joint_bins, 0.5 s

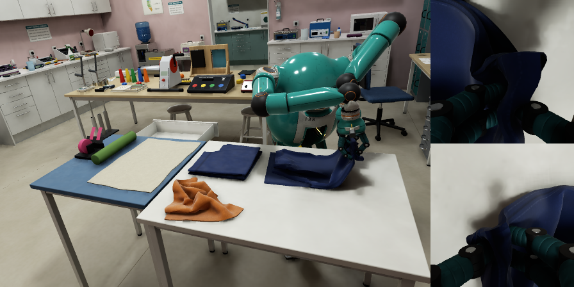R joints 97 45 -60 91 -94 91 1, 533 -59 939, 6 13 -99, -42 -90 -14, 3, tips 0 -12 144, 12 9 145, -12 8 145. L joints 148 29 -121 101 -53 55 142, 427 -9 943, 7 11 -99, 42 90 13, 0, tips 0 14 145, 12 -4 145, -12 -2 146. Torso joints 435. Base. Camera 1420 -655 1476, -90 10 -41, 15 98 -10

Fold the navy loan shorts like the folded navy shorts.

127 133 130 134 129 129 129 0 128 128 128 128 128 128 128 128 128 131 124 130 126 130 131 131 0 128 128 128 128 128 128 128 128 128 128 128 128 128
